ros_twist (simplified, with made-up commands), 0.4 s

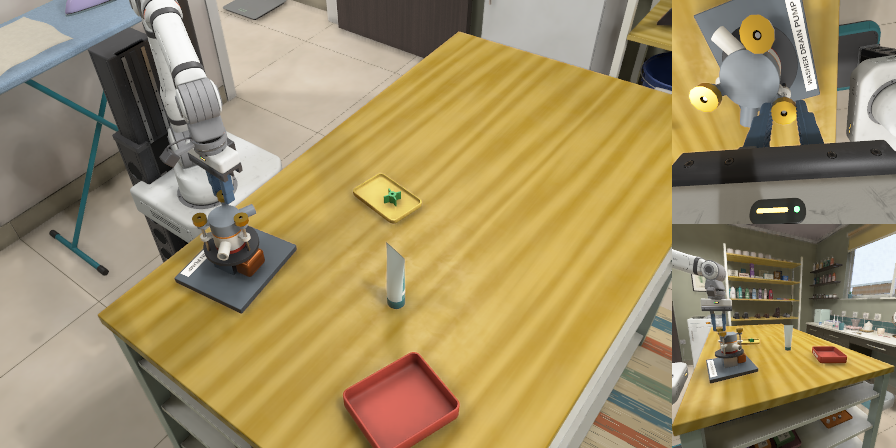R 385 -171 171, 0 0 -100, -100 6 0, 26. Camera 1236 -738 1025, -49 52 -70, 77 63 -7

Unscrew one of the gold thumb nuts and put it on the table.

twist: {linear: {x: 0.000, y: 0.000, z: -0.002}, angular: {x: -0.02, y: 0.01, z: 1.92}}
gripper: {position: 0.000}
